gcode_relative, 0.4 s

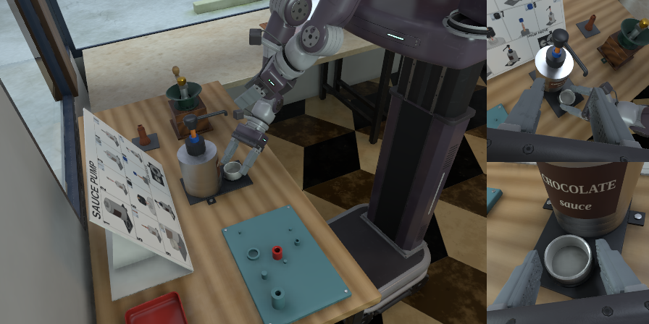R 487 -143 24, 76 27 -59, 33 -94 0, 66. L 476 -42 311, 44 -60 -67, -77 -63 7, 54. Base. Camera 809 615 743, -32 -69 -65, -87 48 -8

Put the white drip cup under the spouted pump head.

T1 G91 G1 X-44.4 Y-15.2 Z27.6 A-0.6 B1.1 C1.5 S65.5
